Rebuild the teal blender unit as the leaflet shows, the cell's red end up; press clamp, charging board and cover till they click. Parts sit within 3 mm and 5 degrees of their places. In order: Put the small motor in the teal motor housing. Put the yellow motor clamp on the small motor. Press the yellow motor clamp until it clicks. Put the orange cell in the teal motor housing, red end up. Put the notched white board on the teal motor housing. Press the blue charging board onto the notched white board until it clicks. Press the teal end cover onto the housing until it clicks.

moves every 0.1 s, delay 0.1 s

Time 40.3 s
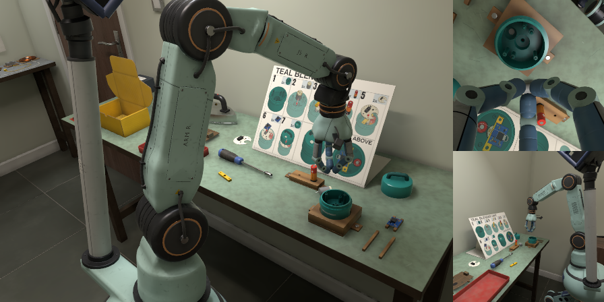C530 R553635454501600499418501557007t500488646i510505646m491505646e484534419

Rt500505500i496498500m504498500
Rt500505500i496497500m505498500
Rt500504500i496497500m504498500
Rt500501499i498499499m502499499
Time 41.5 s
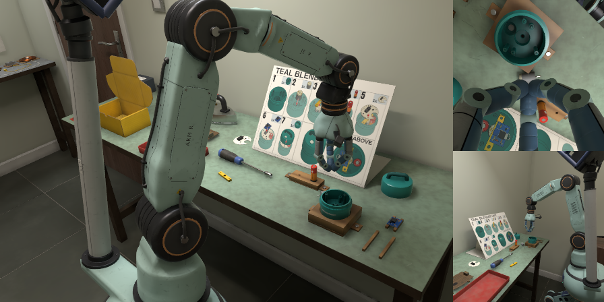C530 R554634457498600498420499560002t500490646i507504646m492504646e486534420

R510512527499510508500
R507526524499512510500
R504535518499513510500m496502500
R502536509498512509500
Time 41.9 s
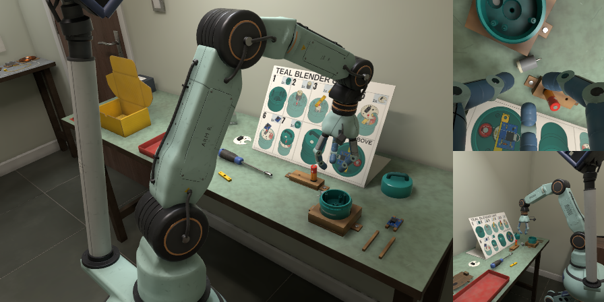C530 R558644469482598498433489574035t500474647i522513647m478513647e502544430

R501532503498510508500
R500526501498508506500
R501519500499506504500
R500513500500504503500
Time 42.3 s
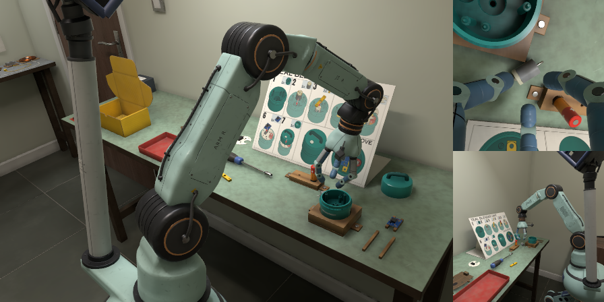C530 R558656470472596498445486582036t500474647i523513647m477513646e510551434

R500507500500502502500
hold
hold
hold
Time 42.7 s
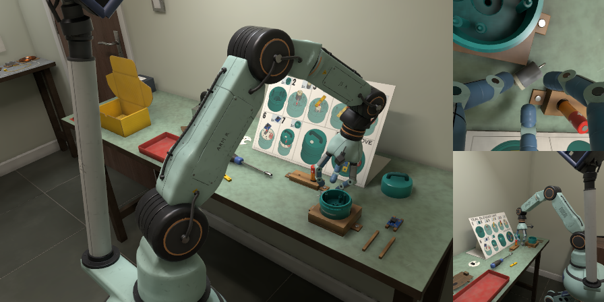C530 R558658470470596499446485583036t500474647i523513647m477513646e512552435

Ri503502500
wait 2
Ri503502500
Ri503502500
Ri503502500
Ri504502500
Ri504502500
Ri504502500
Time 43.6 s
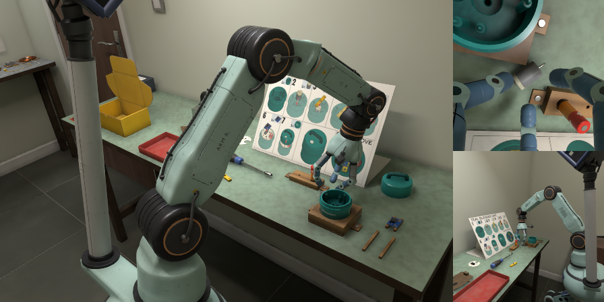C530 R558658470471596499446485583042t500474647i530517647m477513646e512552435

Ri504502500
Ri504502500
Ri504502500
R500501500i501501500
R499503499i501501500
R498506499i501501500
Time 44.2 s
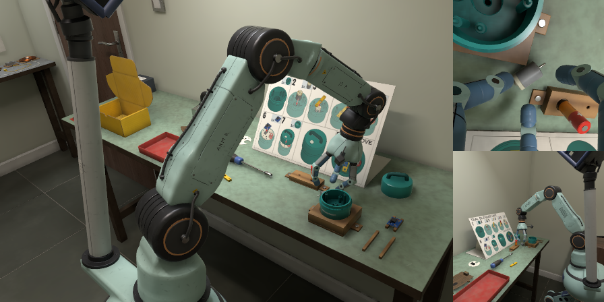C530 R558658469471596499446485583046t500474647i535520647m477513646e512552435

R497509500
R496512500
R496512500i501501500
R497511499
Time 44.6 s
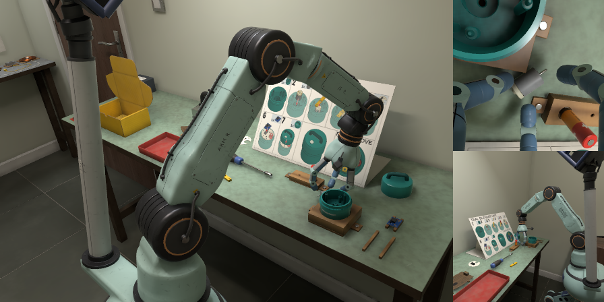C530 R556662469470596499446485583046t500474647i536521647m477513646e512553435

R498508499
R499505500i501500500
hold
Ri501500500
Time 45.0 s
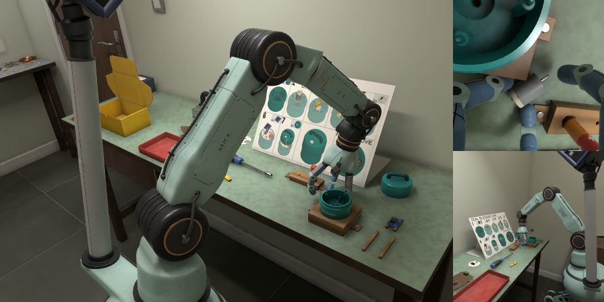C530 R555665469470596499446485583047t500474647i536521647m477513646e513554436

R500500500i501501500
hold
Rt500501500m501500500
Ri501501499
hold
Rt500501500m501499500
Ri502501500
Rt500501500i501500500
Rt500501500
Rm501500500
Rt500501500
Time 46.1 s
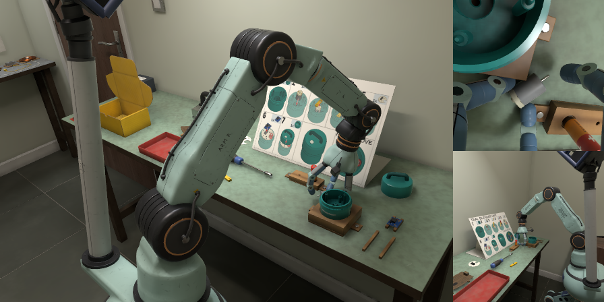C530 R555665469471596499446485583046t500476647i539522646m479512646e513554436

hold
Rt500501500m501499500
Rt500501500
hold
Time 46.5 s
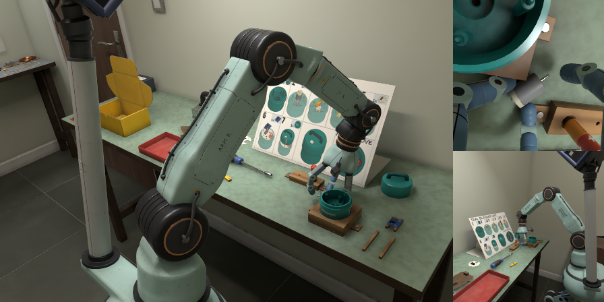C530 R555665469471596499446485583045t500477647i539522646m479512646e513554436

Rt500501500
Rt500501500m501500500
hold
Rt500501500
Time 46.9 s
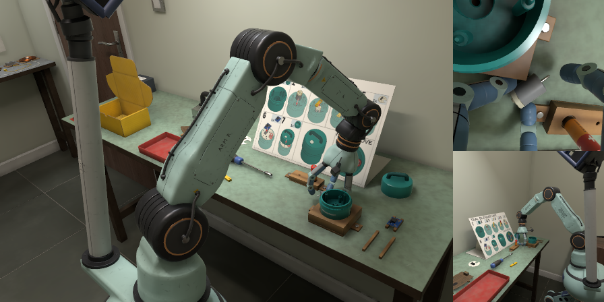C530 R555665469471596499446485583044t500478647i539522646m480511646e513554436

Rt500501500m501499500
hold
Rt500501500
hold
hold
Rt500501500
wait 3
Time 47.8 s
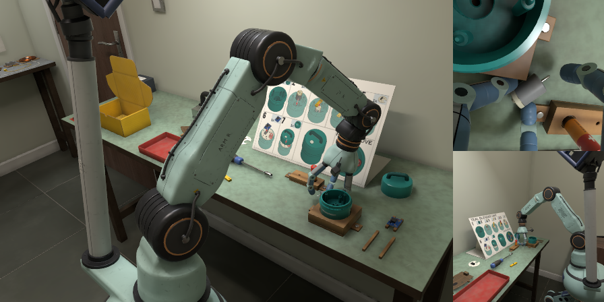C530 R555665469471596499446485583043t500479647i539522646m481511647e513554436

Rt500501500
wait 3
R502500500t500502500m501499500
R505500500
R509500501
R511499501t500502500m500498500
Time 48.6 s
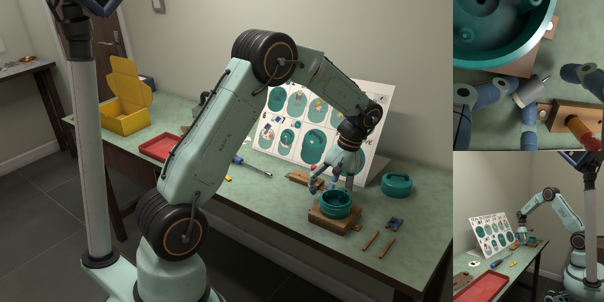C530 R557665469471596499446485583043t500479647i539522646m481512647e513554436

R511499501
R511500501
R509500501
R506500501
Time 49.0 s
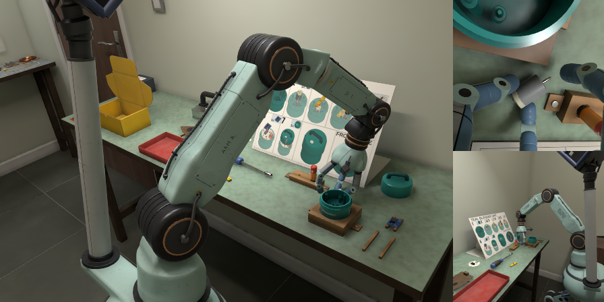C530 R562665470470596499446485583042t500480648i539522646m480511647e516557436

hold
hold
hold
R499498499500500498500
R497496499500500496500
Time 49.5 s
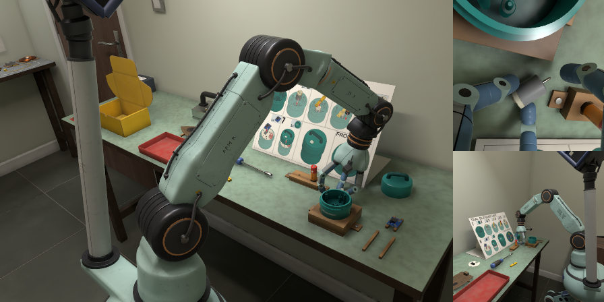C530 R563665470471596499446485583043t500480648i539522646m480511647e517558437

R495494500500500494500
R494494500500500493500
R492493500501500492500
R491493500501500491500
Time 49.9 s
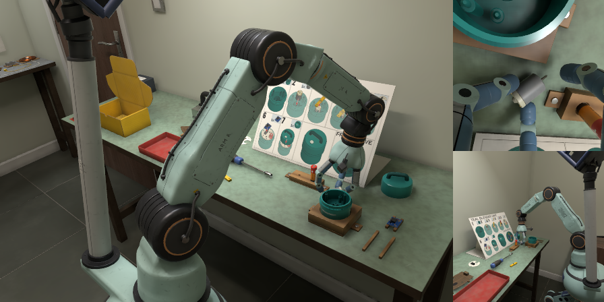C530 R561663470478598499445489583043t500480648i539522646m479511647e512553435

R490493499501500491500
R490494500501500492500t500503499
R491494500500500493500t500503499
R493495500500500495500
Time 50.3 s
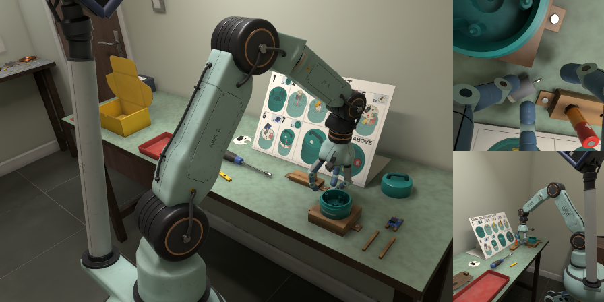C530 R557660470492600500444495583041t500481647i539522646m480510647e504546433

R496498500500500497500t500502500
R499500500t500501500
hold
R500500500500499500500t500489500i484491501m497503500
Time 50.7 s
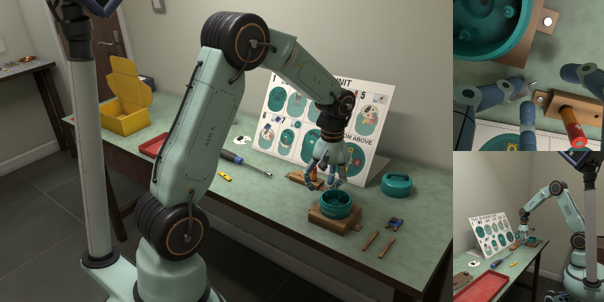C530 R555659470497600500444498583039t500484647i539522646m480510647e500544431

R501500500500497500500
R502500500500495500500i486492500
R503499501500492500500
R504499501500489500500
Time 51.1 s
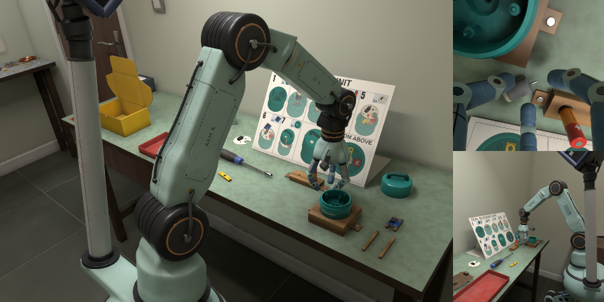C530 R556659470497600500440498580037t500474647i525515647m478513647e500544432

R505499501500486499500
R506499501501484499500
R506499501501483499500
R506499501500483499500
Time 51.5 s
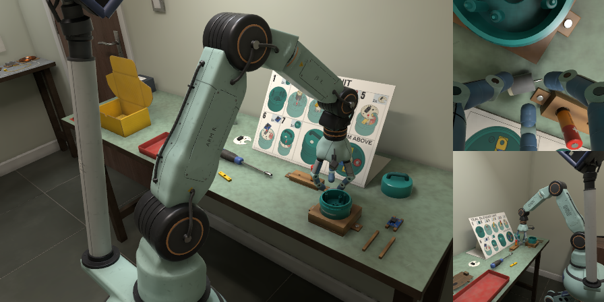C530 R558659470498600500425498567037t500473647i523513647m477513647e501544432

R506499502500483500500
R507500502500483500500
R507500501500484499500
R506500501501484499500
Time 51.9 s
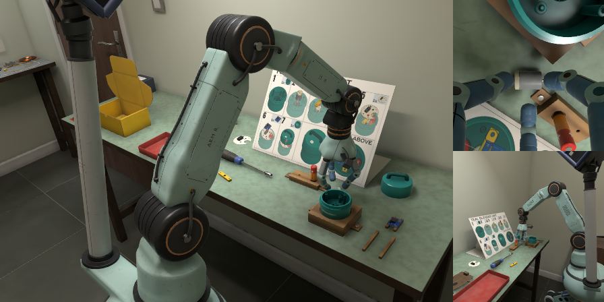C530 R561658471498600499411499545037t500473647i523513647m477513647e503545433

R505501502501483499500
R506501502500483499500
R506501501500485500500
R505501501500488500500
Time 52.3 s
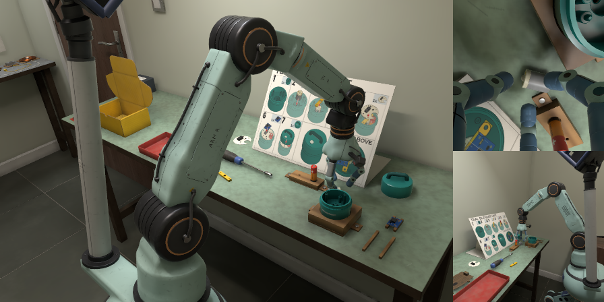C530 R564659471500600500402500521037t500473647i523513647m477513647e504546433

R504501501500490499500
R502501500500492499500
R501500500500495500500
R501500500500497500500
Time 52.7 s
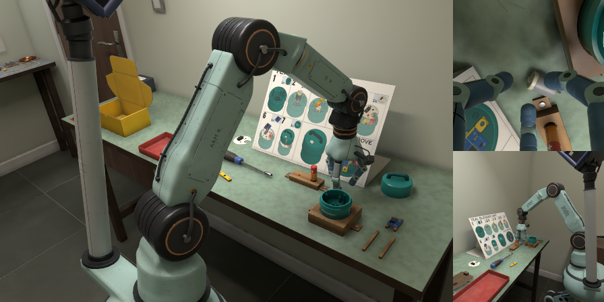C530 R565659472500600500400500504037t500473647i523513647m477513647e505547434

hold
hold
R500506500501499500500
R501512501501498500500
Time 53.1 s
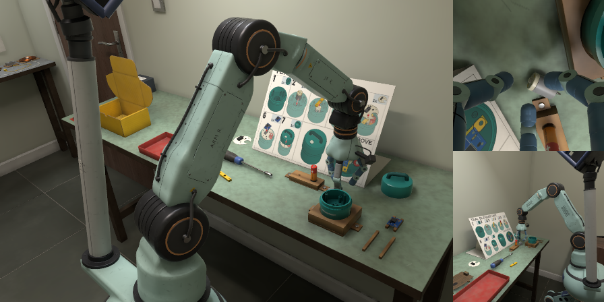C530 R566659472500600500400500502037t500473647i523513647m477513647e505547434

R501515501
R500515500
R500511500
R500506500
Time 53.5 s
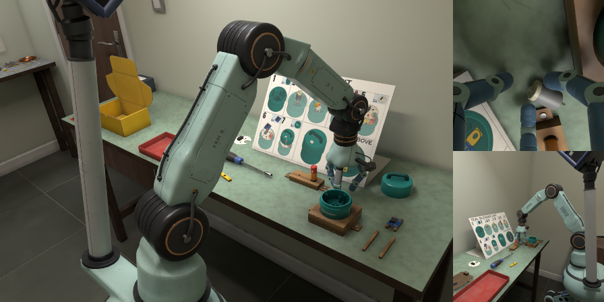C530 R566666472500600500400500500037t500473647i523513647m477513647e508550435

hold
hold
hold
Rt500506500i496497500m505497500
hold
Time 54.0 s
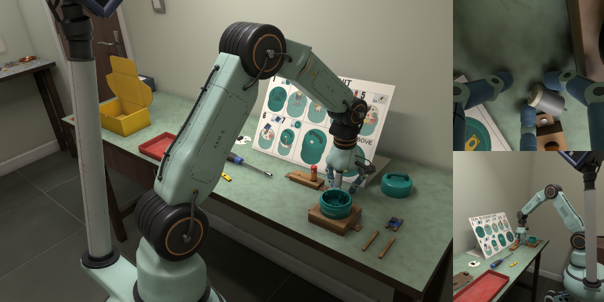C530 R566666472500600500400500500037t500473647i523513647m477513647e508550435

Ri496497500m505497500
Ri498499500m502499499
Rt500502499i497499499m504498498
hold
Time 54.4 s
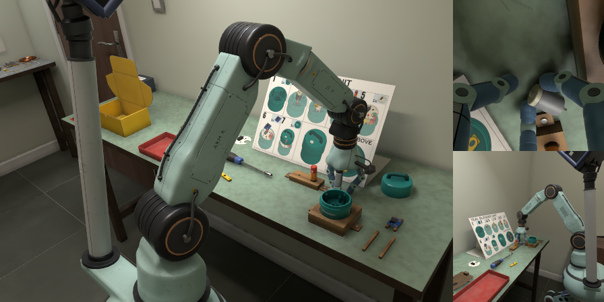C530 R566666472500600501400500500027t500479647i520511647m482510647e508550435

Rt500502499i497499499m504498499
Ri497499499
Rt500501500
hold
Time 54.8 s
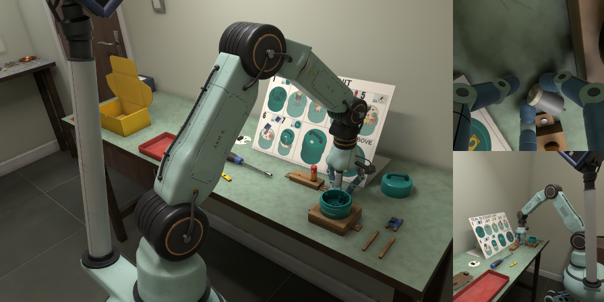C530 R566666472500600500400500500024t500481646i519510647m483509647e508550435

hold
R499498500
R498497500
R496495500
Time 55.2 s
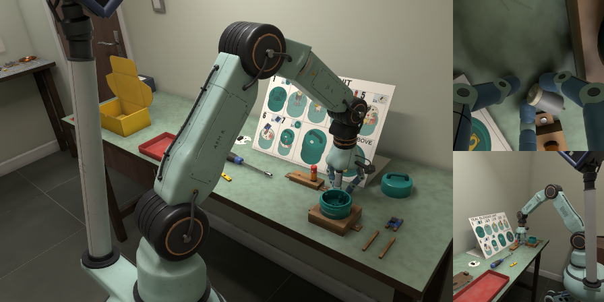C530 R566666472500600501400500500024t500482646i519510647m483509647e508550435

R495494500
R494493500
R493493500
R492493500
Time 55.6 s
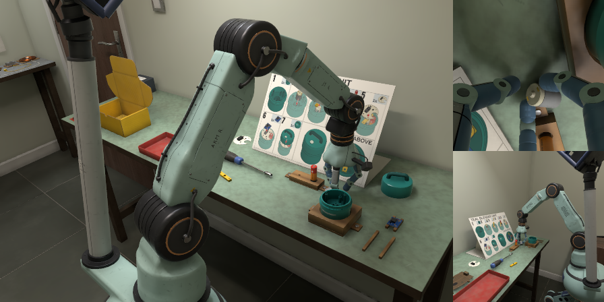C530 R563663472500600501400500500024t500482646i519510647m483509647e506548434

R491493500
R492493500
R493493499
R494491500
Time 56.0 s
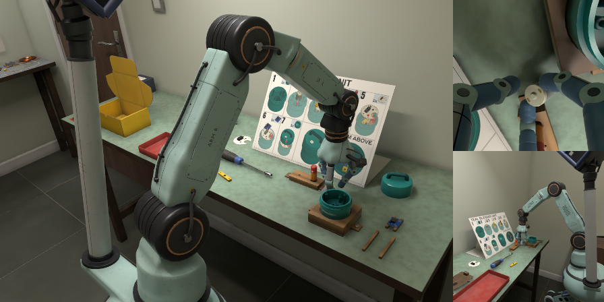C530 R560660472500600501400500500024t500482646i519510647m483509647e502546433

R496489500
R498489500
R499489500
R500493500
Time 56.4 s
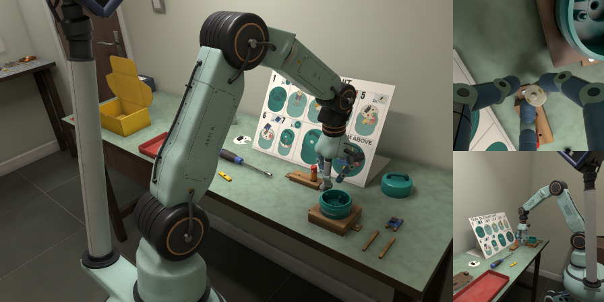C530 R558656472500600501400500500024t500482646i519510647m483509647e500543432

hold
hold
R500500500
R499499500
R497496501499500498500
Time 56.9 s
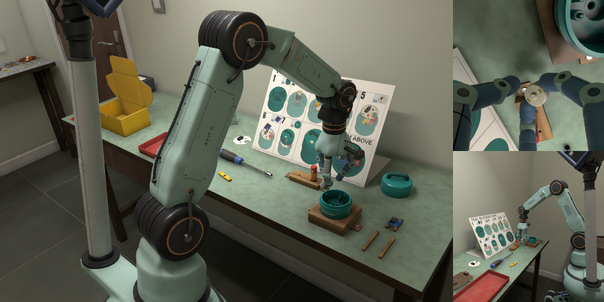C530 R558655472500600500400500500024t500482646i519510647m483509647e499543431

R493492503499500496500
R488486506500499493500
R483481508500500490500
R481480510500500489500
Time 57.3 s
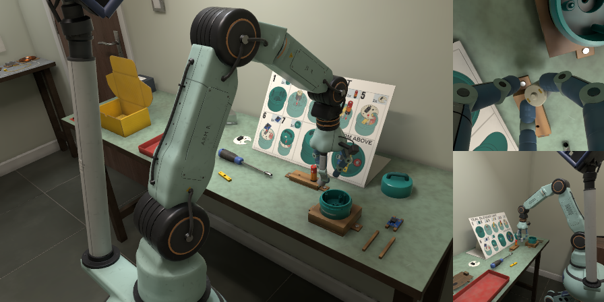C530 R556651473506600500400506500024t500482646i519510647m483509647e494540430

R480481513500500489500
R481484516500500489500
R482488519499500489500
R484495522499500489500
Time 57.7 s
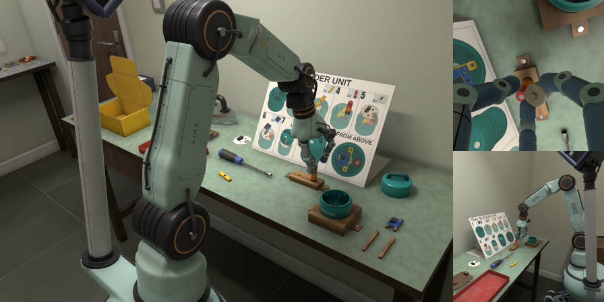C530 R548643479523597500403523500024t500482646i519510647m483509647e484535425

R486502525500500489500
R489509524500500490500
R491514522500500490500
R494517518500500490500
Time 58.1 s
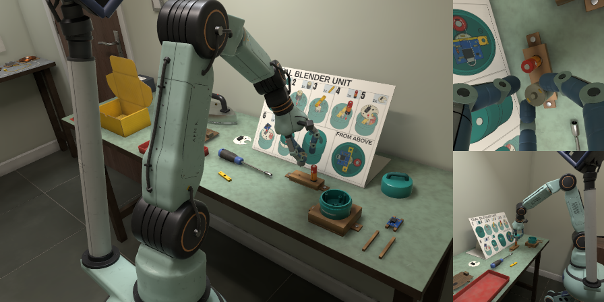C530 R542643489539592498408539499024t500482646i519510647m483509647e482536429

R497518512500500491500
R499514506500500494500
R499509502501500497500
R499504500501500498500
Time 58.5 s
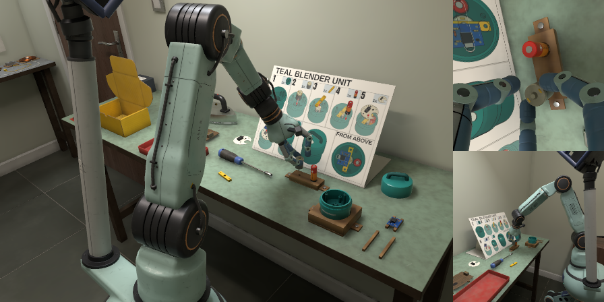C530 R541650495550586498414550499024t500482646i519510647m483509647e484539436

hold
hold
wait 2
R500501500
R500503500500500498500
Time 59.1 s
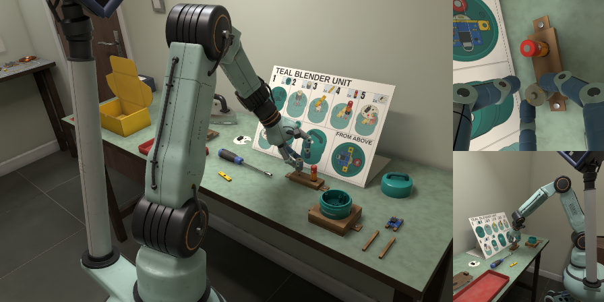C530 R541651495552586498414552499024t500482646i519510647m483509647e484539437

R500505500500500497500
R499506500499500497500
R499506500
R499506500500500499500
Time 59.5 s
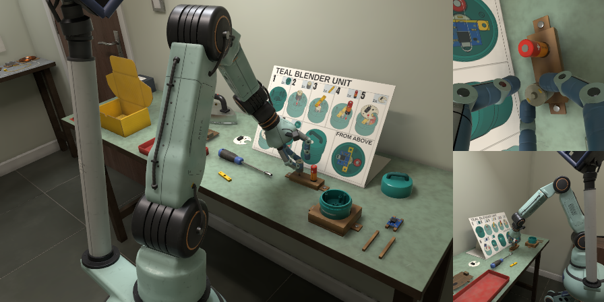C530 R541653495555584498416555499024t500482646i519510647m483509647e484540438

R500505500
R500505500500500499500
R500505500
R500504500
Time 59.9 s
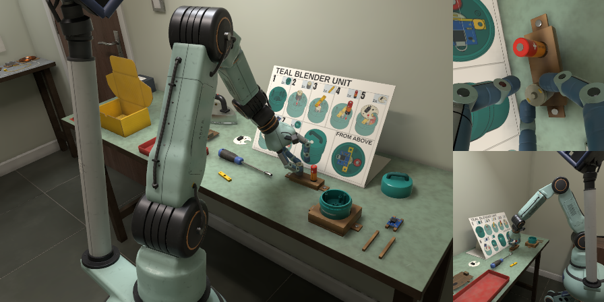C530 R540655495556583498417556499024t500482646i519510647m483509647e484541440

R500503500
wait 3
Rt500499500m502501499
Rt500496501i500502500m498503500
Rt500493501i503503500m495505500
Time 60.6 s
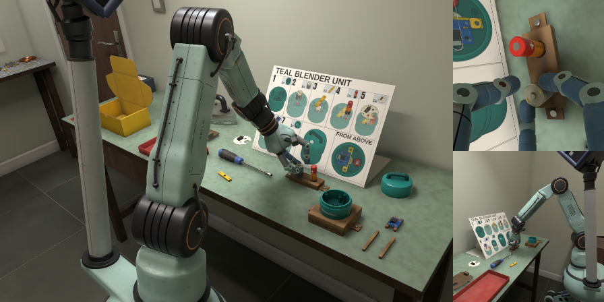C530 R540657495556583498417556499024t500481646i519510647m483508646e485542441

Rt500492500i504504500m494505500
Rt500495500i504503500
hold
Ri501500500
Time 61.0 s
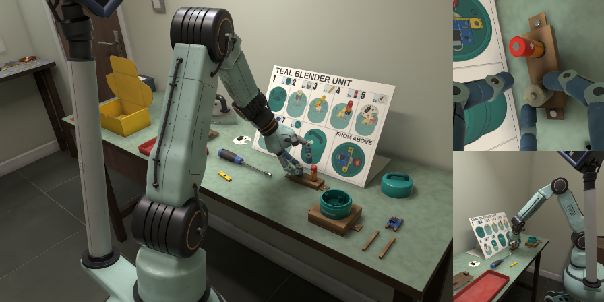C530 R540657495556583498417556499037t500473646i523513647m477513646e485542441

hold
R500497500
R500493500
R500488500501502501500
R500486500502505502500
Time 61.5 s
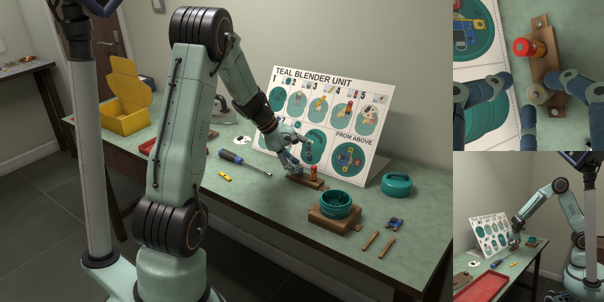C530 R540655495556583498417556499038t500473647i524513647m477514646e484541440

R500487500503509502500
R500491500504513503500
R500494500504515504500
R500496500504516505500
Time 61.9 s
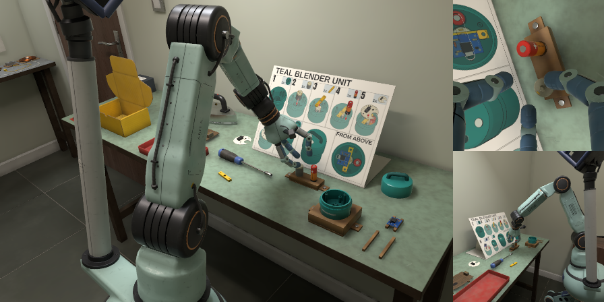C530 R540650495552585494416552515038t500473647i524513647m477514646e483540438

R500498501505517505500
R500499501505516505500
R500499500505516504500
R500498500505516504500
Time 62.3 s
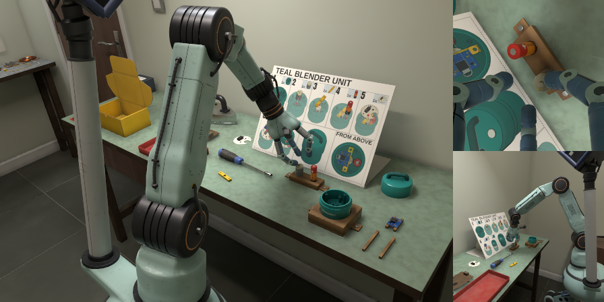C530 R540649495542590488421543543038t500473647i524513647m477514646e485541439

R500498500505516505500
R501499500505516505500
R501499500505516505500
R500499500505516504500
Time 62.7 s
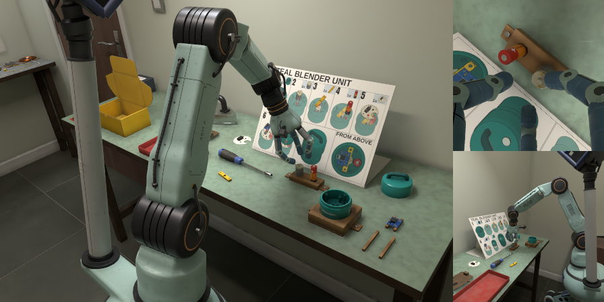C530 R540648495534593486429535562038t500473647i524513647m477514646e486542439

R500499500505517504500
R500498500505516505500
R501498500505516505500
R501498500505516505500
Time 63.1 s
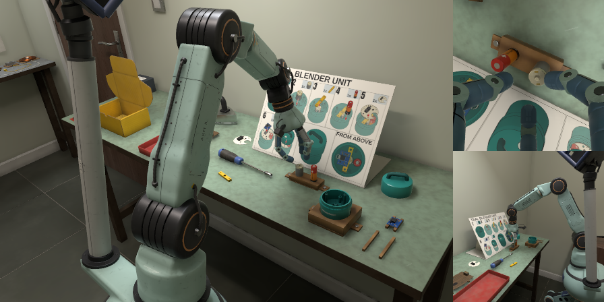C530 R540648495524596486445525580038t500473647i524513647m477514646e488542439

R500499500505516505500
R500499500505516504500
R501498500505516504500
R501498500506517505500
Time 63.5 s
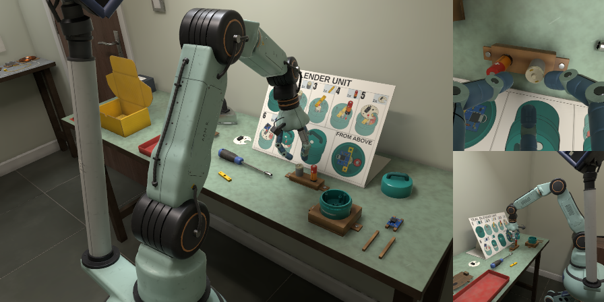C530 R540647495515598489466516593038t500473647i524513647m477514646e490542439

R500499499506517505500
R500499499505516504500
R500499499504515504500
R500499500504514504500
